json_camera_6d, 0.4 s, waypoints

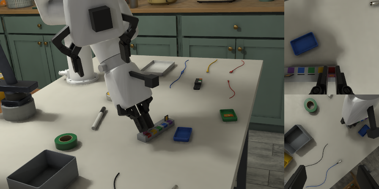R -79 -65 699, 12 86 49, 90 -30 31, 89. L 3 68 899, 43 90 1, -68 32 -66, 14. Camera 1276, -7 -92 -38
{"right": {"position": [-0.079, -0.065, 0.699], "rotation": [-0.418, -0.407, 0.812, 0.901, -0.302, 0.312], "gripper": 0.089}, "left": {"position": [0.003, 0.068, 0.899], "rotation": [0.599, -0.276, -0.751, -0.678, 0.324, -0.660], "gripper": 0.014}}

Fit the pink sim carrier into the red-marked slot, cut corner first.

{"right": {"position": [-0.079, -0.065, 0.699], "rotation": [-0.418, -0.407, 0.812, 0.901, -0.302, 0.312], "gripper": 0.089}, "left": {"position": [0.003, 0.072, 0.901], "rotation": [0.599, -0.277, -0.751, -0.678, 0.323, -0.660], "gripper": 0.005}}
